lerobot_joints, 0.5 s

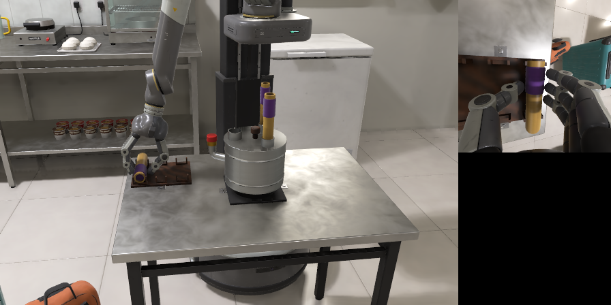R joints 49 66 -13 105 137 15 -98, 335 -499 43, 15 -30 -94, -18 -95 27, 40, tips 0 -33 175, 30 30 178, 0 30 178, -30 30 178. Torso joints 891. Camera 1548 -587 663, -86 27 -43, 30 95 0
{"j1.pos": 49.5, "j2.pos": 66.3, "j3.pos": -12.6, "j4.pos": 104.7, "j5.pos": 137.2, "j6.pos": 15.0, "j7.pos": -97.7, "grip.pos": 26, "thumb_x.pos": 0.0, "thumb_y.pos": -32.8, "thumb_z.pos": 175.3, "index_x.pos": 30.3, "index_y.pos": 29.8, "index_z.pos": 178.2, "middle_x.pos": 0.0, "middle_y.pos": 30.1, "middle_z.pos": 177.9, "ring_x.pos": -30.3, "ring_y.pos": 30.0, "ring_z.pos": 178.0, "t1.pos": 890.8}

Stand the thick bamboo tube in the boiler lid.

{"j1.pos": 49.3, "j2.pos": 66.7, "j3.pos": -12.8, "j4.pos": 104.4, "j5.pos": 137.3, "j6.pos": 15.2, "j7.pos": -97.6, "grip.pos": 12, "thumb_x.pos": 0.0, "thumb_y.pos": -9.1, "thumb_z.pos": 167.5, "index_x.pos": 30.3, "index_y.pos": 16.8, "index_z.pos": 174.5, "middle_x.pos": 0.0, "middle_y.pos": 17.6, "middle_z.pos": 174.3, "ring_x.pos": -30.3, "ring_y.pos": 16.9, "ring_z.pos": 175.0, "t1.pos": 890.7}
